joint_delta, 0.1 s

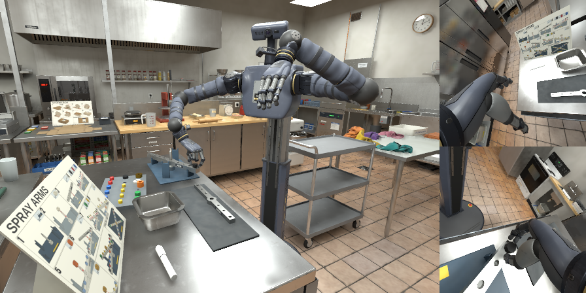R joints 57 59 -84 99 107 -57 -79, 415 -220 988, 1 -1 -100, -24 97 -1, 33, tips 15 22 125, 24 71 126, 6 71 125, -10 40 66, -21 39 60. L joints 80 49 -52 108 62 -97 47, 562 236 1327, 0 0 -100, -100 0 0, 96, tips 15 12 123, 21 -106 124, 4 -106 125, -13 -107 122, -28 -104 102. Torso joints 891. Base. Camera 1281 565 1392, -78 -57 -26, -59 81 1

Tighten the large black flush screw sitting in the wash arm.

R534427485424520340304499t501500500i500500500m500500500r500500500l500500500 L498501500501500501500500 T501 B500500500
